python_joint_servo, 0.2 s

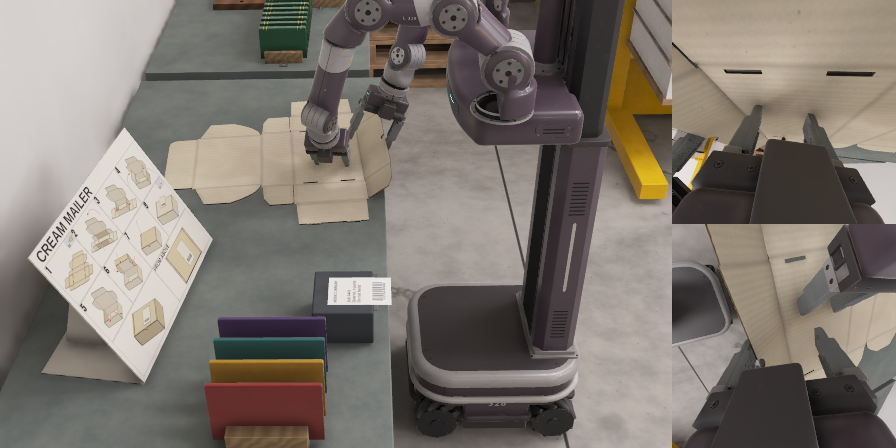R joints -45 -5 76 91 -90 14 38, 332 6 57, 39 3 -92, 92 7 39, 83. L joints -4 45 30 89 64 39 26, 422 39 21, -9 -57 -82, 99 -15 0, 60. Torso joints 711. Base. Camera 357 1808 1103, 3 -81 -58, -100 -1 -3
right.servo_j([-0.786, -0.084, 1.329, 1.586, -1.575, 0.252, 0.670])
right.gripper.move(0.083)
left.servo_j([-0.063, 0.785, 0.520, 1.558, 1.121, 0.685, 0.451])
left.gripper.move(0.060)
torso.move(0.711)
base.move(0.000, 0.000, 0.000)

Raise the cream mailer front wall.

right.servo_j([-0.753, -0.015, 1.162, 1.657, -1.513, 0.251, 0.573])
right.gripper.move(0.071)
left.servo_j([-0.069, 0.801, 0.522, 1.549, 1.120, 0.683, 0.451])
left.gripper.move(0.061)
